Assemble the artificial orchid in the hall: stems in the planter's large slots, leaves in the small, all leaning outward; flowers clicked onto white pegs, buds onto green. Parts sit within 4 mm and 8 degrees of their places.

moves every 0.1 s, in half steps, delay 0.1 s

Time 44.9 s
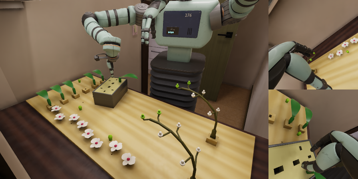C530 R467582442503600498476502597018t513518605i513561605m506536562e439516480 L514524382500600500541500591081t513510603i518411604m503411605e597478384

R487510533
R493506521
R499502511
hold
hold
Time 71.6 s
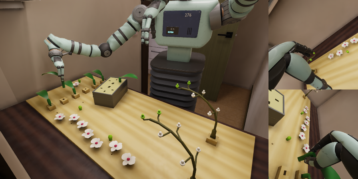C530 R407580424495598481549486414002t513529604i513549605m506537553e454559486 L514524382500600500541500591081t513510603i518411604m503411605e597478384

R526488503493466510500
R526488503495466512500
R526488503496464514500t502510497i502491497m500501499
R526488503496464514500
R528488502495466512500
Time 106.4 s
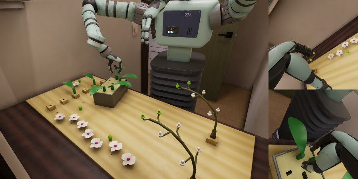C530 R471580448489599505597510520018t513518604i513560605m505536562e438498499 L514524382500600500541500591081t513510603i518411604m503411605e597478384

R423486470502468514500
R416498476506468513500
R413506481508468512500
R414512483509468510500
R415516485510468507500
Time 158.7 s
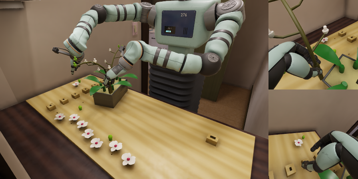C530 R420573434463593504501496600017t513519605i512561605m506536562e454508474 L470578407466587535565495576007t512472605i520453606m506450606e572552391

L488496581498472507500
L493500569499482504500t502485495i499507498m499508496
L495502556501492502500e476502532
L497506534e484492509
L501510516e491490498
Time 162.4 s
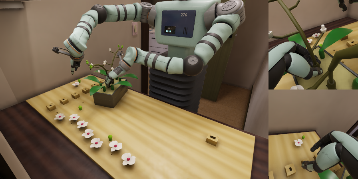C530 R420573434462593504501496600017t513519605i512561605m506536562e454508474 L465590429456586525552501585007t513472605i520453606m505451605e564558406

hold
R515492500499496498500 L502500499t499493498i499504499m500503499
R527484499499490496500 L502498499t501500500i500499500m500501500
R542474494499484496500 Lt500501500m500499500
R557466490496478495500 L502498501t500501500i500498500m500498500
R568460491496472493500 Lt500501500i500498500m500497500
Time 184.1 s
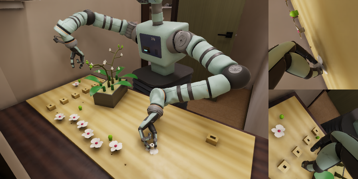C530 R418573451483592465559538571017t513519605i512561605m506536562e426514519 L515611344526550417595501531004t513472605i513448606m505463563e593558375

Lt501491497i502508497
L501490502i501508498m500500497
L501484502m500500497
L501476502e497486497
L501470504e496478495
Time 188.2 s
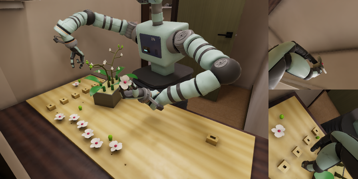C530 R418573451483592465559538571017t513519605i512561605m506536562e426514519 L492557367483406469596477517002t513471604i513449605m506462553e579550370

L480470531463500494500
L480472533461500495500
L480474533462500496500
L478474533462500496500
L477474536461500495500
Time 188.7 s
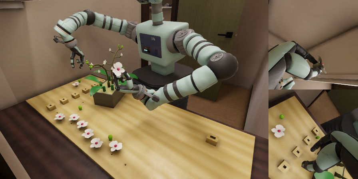C530 R418573451483592465559538571017t513519605i512561605m506536562e426514519 L486550376478402504595480525002t513471604i513449605m506462553e575545369

L477474536463498494500
L479476537463496494500
L480478539461494495500
L478480540461494495500e479474500
L476482540463494494500e477472500
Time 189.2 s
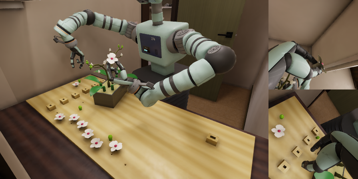C530 R418573451483592465559538571017t513519605i512561605m506536562e426514519 L479545387472411537593485535002t513471604i513449605m506462553e571540369

L477486542465492493500e482476501
L477488542465490493500e482478501
L479490543463490494500
L481496541464490492500
L482500538469488492500
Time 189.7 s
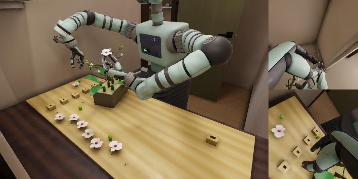C530 R417573451483592465559538571017t513519605i512561605m506536562e426514519 L472543399463431562588494546002t513471604i513449605m506462553e566533369

L484506532476490495500
L488510524482492495500
L492514517489496497500
L496514509
L499508504
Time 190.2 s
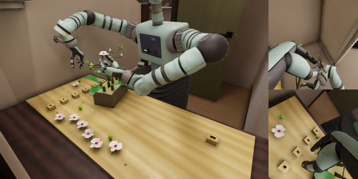C530 R417573451483592465559538571017t513519605i512561605m506536562e426514519 L468547405455444570585499553002t513471604i513449605m506462553e563531369

hold
hold
hold
L501502502
L501506502
L501506502
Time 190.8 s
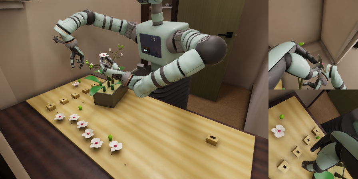C530 R417573451483592465559538571017t513519605i512561605m506536562e426514519 L468549406455444570585498553002t513471604i513449605m506462553e562532369

L501504502
L501502502
L502502501t501494499i501508498
L502504501
L501504502
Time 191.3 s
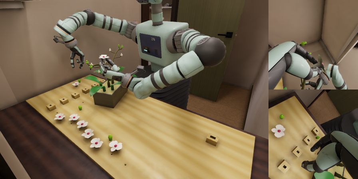C530 R417573451483592465559538571017t513519605i512561605m506536562e426514519 L468550405455444570585498553002t513471604i513450605m506462553e562533369

hold
hold
Lt501492497
hold
hold
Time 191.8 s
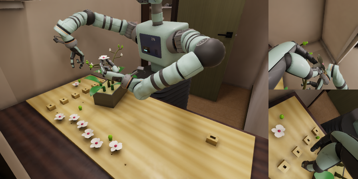C530 R417573451483592465559538571017t513519605i512561605m506536562e426514519 L468551405455444570585498553003t513472605i513449605m506462553e561534369

L501498504
L501500504
hold
hold
L502498501
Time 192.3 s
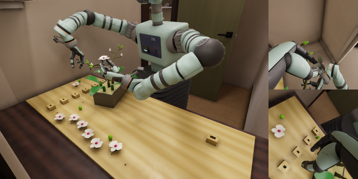C530 R417573451483592465559538571017t513519605i512561605m506536562e426514519 L468552406455444570585498553003t513472604i513449605m506462553e561534369

hold
Lt500494499i501506498
Lt500498499i500502499
Lt500501500i500499500
L501496504t500501500i500499500
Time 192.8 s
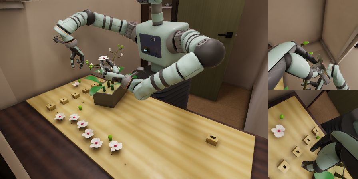C530 R417573451483592465559538571017t513519605i512561605m506536562e426514519 L468552405455444570585498553005t513473604i513448605m506462553e561534369

Lt500502500i500498500
L501496502t500502500i500498500
Lt500503500i500497500
Lm500500502
Lm500499503
Lm500502506
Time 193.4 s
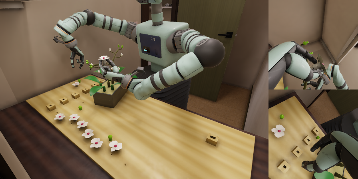C530 R417573451483592465559538571017t513519605i512561605m506536562e426514519 L468552405455444570585498553010t513476604i513445606m506462553e561534369

Lt500503500i500498500m500501504
Lt500506500i500495500
Lm500501503
hold
Lm500500503
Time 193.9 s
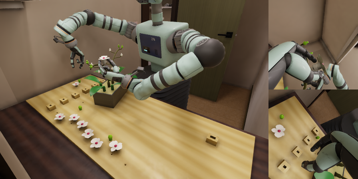C530 R417573451483592465559538571017t513519605i512561605m506536562e426514519 L468552405455444570585498553016t513481604i513440606m506464559e561534369

hold
L502498501
L510506491e500500500
L517514480502500499500m500500501e508502500
L519518472508496498500e510510499
L517516466514494498500
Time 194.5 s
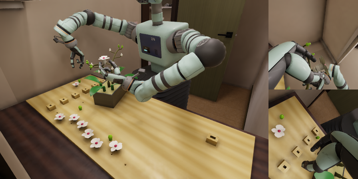C530 R417573451483592465559538571017t513519605i512561605m506536562e426514519 L470553403455444569585498553018t513482604i513439606m506464562e562534369

L511508472525492499500
L504498478533490499500
L501492481535488498500
L501488481535488498500
L498486480537490498500
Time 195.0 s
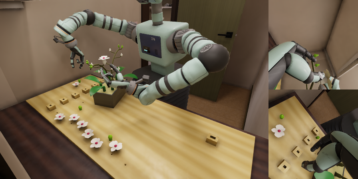C530 R417573451483592465559538571017t513519605i512561605m506536562e426514519 L472555394449430550580483558018t513482604i513439606m506464562e566538369

L498484478537490500500
L495480476536490502500
L495480476536490502500
L494480479537492500500e494498500
L494480479537492500500
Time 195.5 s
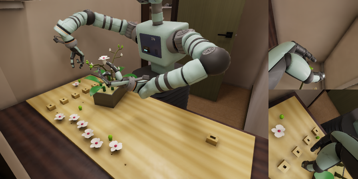C530 R417573451483592465559538571017t513519605i512561605m506536562e426514519 L471551387446418518575463555018t513482604i513439606m506464562e567541369

L493476481536492502500
L493476481537492504500
L493478483537492504500
L494476485536492502500
L492476488536492502500
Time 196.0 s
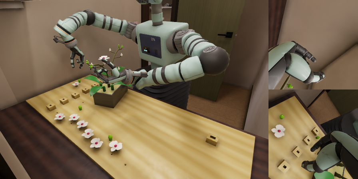C530 R417573451483592465559538571017t513519605i512561605m506536562e426514519 L469546379448416485572447545018t513482604i513439606m506464562e566540369

L493476490537494504500
L494478493537494504500
L494478495536494502500e482488503
L493478498538494504500
L494478500538494504500
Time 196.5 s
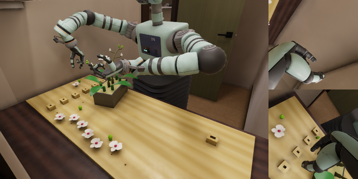C530 R417573451483592465559538571017t513519605i512561605m506536562e426514519 L467541375452426454571436528018t513482604i513439606m506464562e563539369

L494480502536494502500
L495478504537496504500
L496480507537496504500
L497482511537494504500
L498482513536494502500
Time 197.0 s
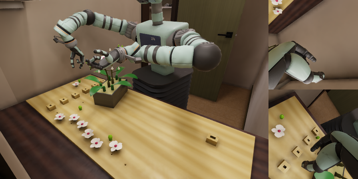C530 R417573451483592465559538571017t513519605i512561605m506536562e426514519 L465536374457445428573432508018t513482604i513439606m506464562e559537369

L496482516538496502500
L497484518538496504500e478482504
L499486519537496504500
L500486523536498502500
L501486525538498502500
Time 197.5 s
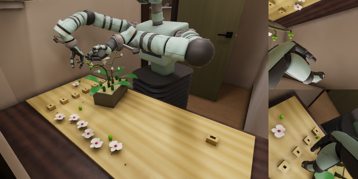C530 R417573451483592465559538571017t513519605i512561605m506536562e426514519 L464534378462473412575435488018t513482604i513439606m506464562e553533370

L501488527538496502500
L501488527538498502500
L502490529538498502500
L503490530538498502500
L503492532538498502500
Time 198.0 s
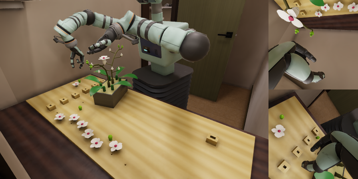C530 R417573451483592465559538571017t513519605i512561605m506536562e426514519 L464533385464506407576444467018t513482604i513439606m506464562e549529372

L505494532538500502500
L505494532537500500500
L505496532537500500500
L505498532537502500500
L504498530537502500500
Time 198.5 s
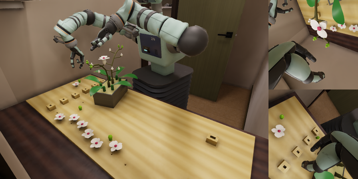C530 R417573451483592465559538571017t513519605i512561605m506536562e426514519 L465533393465538415577460450018t513482604i513439606m506464562e548525373

L506498529537502500500
L506500527537504498500
L505500526537504498500
L506500521537504498500
L505500517535506498500
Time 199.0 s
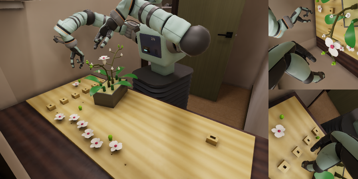C530 R417573451483592465559538571017t513519605i512561605m506536562e426514519 L466534401463566434575479438018t513482604i513439606m506464562e550525372

L504500513533506499500
L503502510529504498500
L502502506524504497500
L503502503518504499500
L502502501512504499500
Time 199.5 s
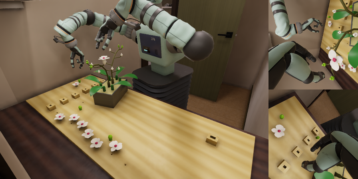C530 R417573451483592465559538571017t513519605i512561605m506536562e426514519 L466536405462582457572497431018t513482604i513439606m506464562e553529371

L502500501506502500500
hold
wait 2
Lt500501500i500499500
Lt499507501i499492501
Lt499517501i499482500
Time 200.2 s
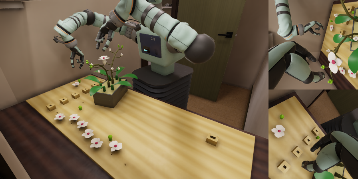C530 R417573451483592465559538571017t513519605i512561605m506536562e426514519 L466537405462585463571501430018t513482604i513439606m506464562e554531371

Lt500523500i500476499
Lt501522498i501480497
hold
Lt500507498
hold
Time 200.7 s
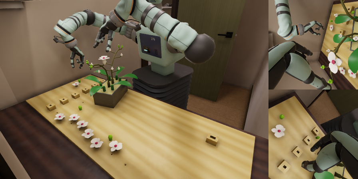C530 R417573451483592465559538571017t513519605i512561605m506536562e426514519 L466537405462585463571501430056t513508604i513414605m506464563e554531371

hold
hold
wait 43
L501506502500504500500t500491500i499505499
L501516504500506500500t500487496i499511492
L503522503500508500500t500490497
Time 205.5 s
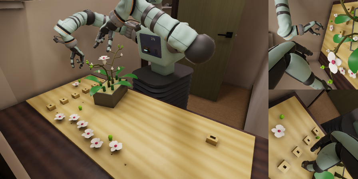C530 R417573451483592465559538571017t513519605i512561605m506536562e426514519 L466537405462585464570501429057t513509603i513415605m506464563e554532370

L502524501500510500500t500494494i500504494
L501520502500508500500t500496497i501499500
L501512502500506500500t500491498i501507500m500500498
Lt500498499i501502499m499500500
L503498503t500495500i500506499m500500499
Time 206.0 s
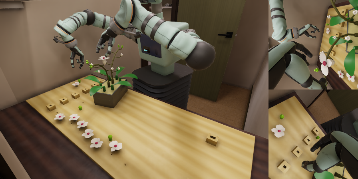C530 R417573451483592465559538571017t513519605i512561605m506536562e426514519 L466543405459585467565501424037t513495598i513426599m506464562e555537370

Lt500493499i500506499m500500497
Lt500503498i500496499m500500501
L501498502t500507501i500492502
L501506502498498501500
L501514502498496501500
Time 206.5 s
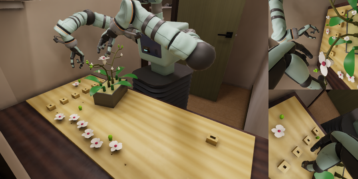C530 R417573451483592465559538571017t513519605i512561605m506536562e426514519 L466544406459585467565501424035t513493597i513428598m505464562e555537370

L501522502
L501526502
L501522502
L502514501t500498497i500503497
L502508501t500495494i500505494
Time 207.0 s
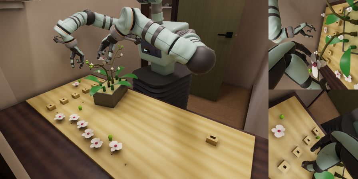C530 R417573451483592465559538571017t513519605i512561605m506536562e426514519 L466550405459585466566501425042t513498599i513423600m505464563e556540370

L501504502t500494493i500507492
L501504504t500489494i500510494
Lt500499501i500501500
L502500501t500497500i500503499m500500498
Lt500499498i500504499m500499500
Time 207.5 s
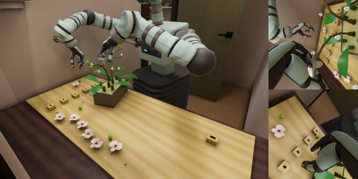C530 R417573451483592465559538571017t513519605i512561605m506536562e426514519 L466552405459585466566501425027t513488592i513434592m505464563e556541370

Li500502498
Li500504500m500500501
Lt501496499i501505500
hold
Li501505500
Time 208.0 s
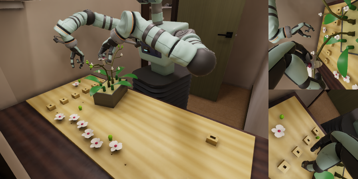C530 R417573451483592465559538571017t513519605i512561605m506536562e426514519 L466552405459585466566501425024t513487590i514438592m505463563e557542370

Lt500498500i500505500
Lt500498500i500505500
Lt500497500i500505500
Lt501496500i501505500
Lt501496500i501505500
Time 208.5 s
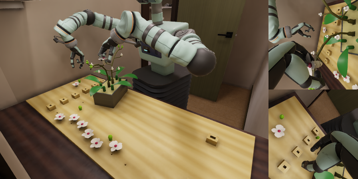C530 R417573451483592465559538571017t513519605i512561605m506536562e426514519 L466552405459585466566501425015t514482590i514445592m505464563e557542370

Lt501496500i501505500
Lt500496500i500505500
Lt500496500i500505500
Lt500496500i500500499
Lt500500499i500501499
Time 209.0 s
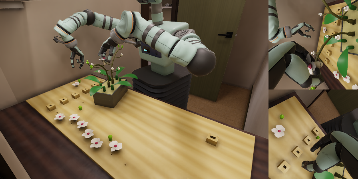C530 R417573451483592465559538571017t513519605i512561605m506536562e426514519 L466552405459585466566501425006t515477590i515451592m505464562e557542370

Lt500498499i501504498m500500498
Lt500498499i501505498m500500497
Lt500497499
Lt500497499i500505498m500500497
Lt500498499i500504498m500500497
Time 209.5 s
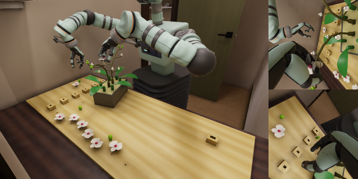C530 R417573451483592465559538571017t513519605i512561605m506536562e426514519 L466552405459585466566501425005t515475590i516452592m505463560e557542370

Lt500499499i500503499
Lm500500498
Lt500498499i501504498
L501498502500500506500t500496499i501507497
L502500501499500511500t500495498i501507496m500500498
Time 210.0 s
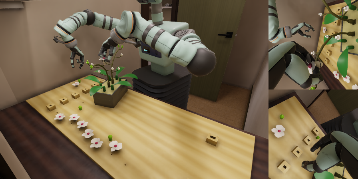C530 R417573451483592465559538571017t513519605i512561605m506536562e426514519 L466552405459585466566501425005t515475590i515452592m505463557e557542370

L502506499498500509500t500494497i501508496
L501510498m500500498
L501512498t501493497i502509496m500499498
L500512500t502491496i502510495
Lt502490496i502511494
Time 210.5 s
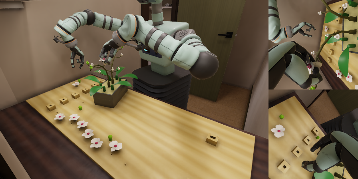C530 R418573451483592465559538571017t513519605i512561605m506536562e426514519 L466553405454582465566505425004t514474590i515453592m505463554e559544369

L499508502t502489495i502512493m500500499
L500500506t502487494i502513492
L500490508i502514491
L500490506
hold
L503494503
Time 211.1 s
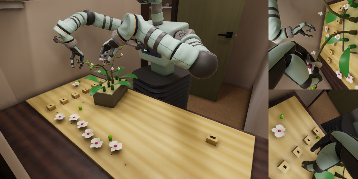C530 R417573451483592465559538571017t513519605i512561605m506536562e426514519 L466553405455582465566504425004t514474590i515453592m506462553e558544369

hold
hold
hold
Lt501493497i502507496
L503498503t499500500i500501500
Lt500501500i500499500
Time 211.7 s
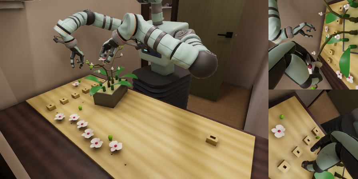C530 R417573451483592465559538571017t513519605i512561605m506536562e426514519 L466552405455582465566504425004t514474590i515453592m506462553e558544369

Lt500502500i500499500
L501498502t500503500i499498499
Lt500503500i500498499
Lt499508500i498489499m500501504
Lt499511500i498485499
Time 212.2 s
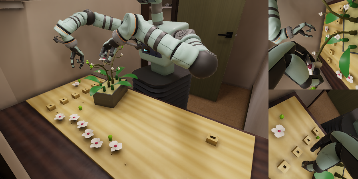C530 R417573451483592465559538571017t513519605i512561605m506536562e426514519 L466552406455582465566504425009t514478591i515450592m506462553e558544369

Lt499514503i498482500m500502506
Lt500514508i499484505m499500508
Lt500510506m499499508
Lt500504502i500494504m499498508
hold
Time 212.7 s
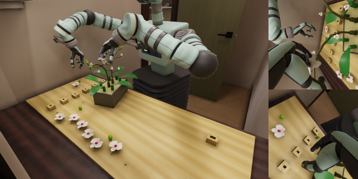C530 R418573451483592465559538571017t513519605i512561605m506536562e426514519 L466552405455582465566504425037t513495597i513427596m505464562e558543369

L501496502m500499501
L501480502
L502462499m500500498
L505448482500502500500m500501497e496480501
L507446460501506502500e508488500
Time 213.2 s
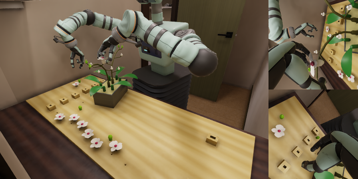C530 R417573451483592465559538571017t513519605i512561605m506536562e426514519 L466549405455582465566504425039t513496596i513425597m505462565e558541369

L512474432501512504500e526514497
L515510408501514504500
L516538404501516502500
L516554412499516502500
L519566420499516502500
